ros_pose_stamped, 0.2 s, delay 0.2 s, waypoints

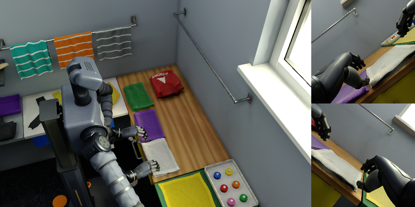R 339 -162 870, 63 19 -75, 72 21 66, 36, tips 15 21 124, 21 72 125, 4 73 125, -12 73 121, -28 75 109. L 330 46 871, 64 -12 -76, -74 14 -66, 37, tips 15 -20 124, 21 -72 125, 4 -72 125, -12 -73 122, -27 -75 109. Base. Camera 119 -1082 2397, 18 67 -73, 97 -26 -1
right_pose: {position: {x: 0.3390, y: -0.1616, z: 0.8701}, orientation: {x: 0.559, y: 0.750, z: 0.283, w: 0.209}}
right_gripper: {position: 0.0364}
right_thumb: {thumb_x: 0.0151, thumb_y: 0.0210, thumb_z: 0.1242}
right_index: {index_x: 0.0210, index_y: 0.0723, index_z: 0.1252}
right_middle: {middle_x: 0.0042, middle_y: 0.0727, middle_z: 0.1251}
right_ring: {ring_x: -0.0123, ring_y: 0.0727, ring_z: 0.1213}
right_little: {little_x: -0.0275, little_y: 0.0750, little_z: 0.1091}
left_pose: {position: {x: 0.3300, y: 0.0461, z: 0.8707}, orientation: {x: -0.599, y: 0.720, z: -0.269, w: 0.223}}
left_gripper: {position: 0.0371}
left_thumb: {thumb_x: 0.0149, thumb_y: -0.0204, thumb_z: 0.1242}
left_index: {index_x: 0.0212, index_y: -0.0725, index_z: 0.1249}
left_middle: {middle_x: 0.0040, middle_y: -0.0724, middle_z: 0.1250}
left_ring: {ring_x: -0.0123, ring_y: -0.0731, ring_z: 0.1217}
left_little: {little_x: -0.0272, little_y: -0.0748, little_z: 0.1091}
base: {forward: 0.0000, left: 0.0000, turn_left: 0.000}

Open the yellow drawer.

right_pose: {position: {x: 0.3541, y: -0.1610, z: 0.8946}, orientation: {x: 0.561, y: 0.752, z: 0.279, w: 0.205}}
right_gripper: {position: 0.0360}
right_thumb: {thumb_x: 0.0152, thumb_y: 0.0207, thumb_z: 0.1244}
right_index: {index_x: 0.0209, index_y: 0.0729, index_z: 0.1256}
right_middle: {middle_x: 0.0044, middle_y: 0.0726, middle_z: 0.1249}
right_ring: {ring_x: -0.0122, ring_y: 0.0727, ring_z: 0.1212}
right_little: {little_x: -0.0274, little_y: 0.0751, little_z: 0.1090}
left_pose: {position: {x: 0.3453, y: 0.0707, z: 0.8944}, orientation: {x: -0.601, y: 0.722, z: -0.263, w: 0.220}}
left_gripper: {position: 0.0361}
left_thumb: {thumb_x: 0.0148, thumb_y: -0.0211, thumb_z: 0.1242}
left_index: {index_x: 0.0212, index_y: -0.0730, index_z: 0.1248}
left_middle: {middle_x: 0.0041, middle_y: -0.0722, middle_z: 0.1250}
left_ring: {ring_x: -0.0123, ring_y: -0.0732, ring_z: 0.1217}
left_little: {little_x: -0.0276, little_y: -0.0742, little_z: 0.1093}
base: {forward: 0.0004, left: 0.0000, turn_left: 0.000}
